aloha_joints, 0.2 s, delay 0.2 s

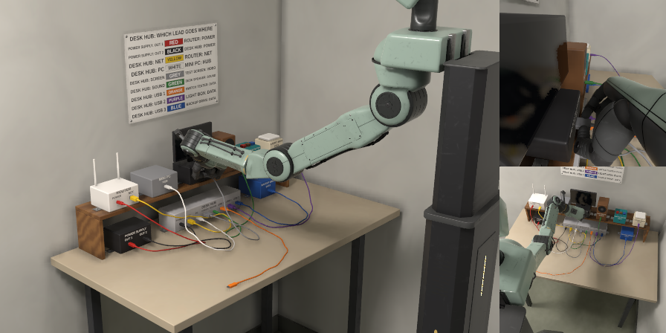R joints 0 51 46 -47 -80 119, 860 -156 953, 52 -17 -84, -28 -96 2, 5, tips 19 40 128, 24 73 132, 8 54 76, -14 52 67. Torso joints 645. Base. Camera -641 1600 1760, 56 -76 -32, -80 -59 0
[-0.008, 0.882, 0.797, -0.812, -1.401, 2.076, 0.04, 0.019, 0.040, 0.128, 0.024, 0.073, 0.132, 0.008, 0.054, 0.076, -0.014, 0.052, 0.067, 0.645, 0.000, 0.000, 0.000]

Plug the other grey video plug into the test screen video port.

[-0.010, 0.869, 0.830, -0.809, -1.413, 2.061, 0.05, 0.019, 0.039, 0.128, 0.023, 0.074, 0.132, 0.008, 0.054, 0.075, -0.014, 0.052, 0.066, 0.645, 0.000, 0.000, 0.000]
